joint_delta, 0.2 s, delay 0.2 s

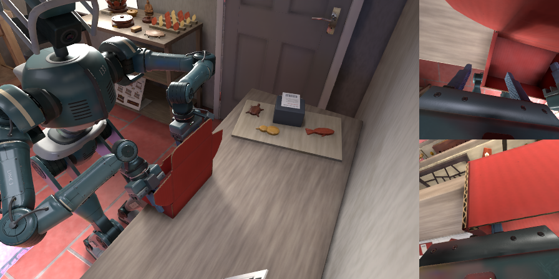R joints 59 36 -69 121 -144 98 -105, 472 -120 27, 56 -4 -83, 6 100 -1, 9. L joints 89 29 -80 105 -95 100 -107, 443 86 102, 11 3 -99, -4 -100 -4, 76. Torso joints 284. Base. Camera 843 -483 742, -37 65 -66, 86 51 2

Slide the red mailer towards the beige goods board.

R532439464444492492512491 L499678529587521496419485 B500500500
